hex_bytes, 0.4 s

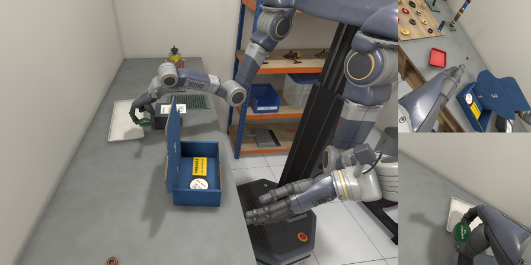R -226 535 766, -1 100 -1, -99 -1 14, 46, tips 15 15 124, 24 76 125, 7 77 125, -10 42 56, -22 42 51. L 162 400 347, -60 25 76, 60 -48 63, 29, tips 55 -104 74, 27 -143 97, 4 -153 102, -18 -144 97, -40 -123 85. Base. Camera 616, 1 61 79, 100 -1 0

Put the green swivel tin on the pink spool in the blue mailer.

75F35970D8047EC73BAC0800800800800800800800800800800800800800800800800800800800800800B27800800800800800800800800800800800800800800800800800800
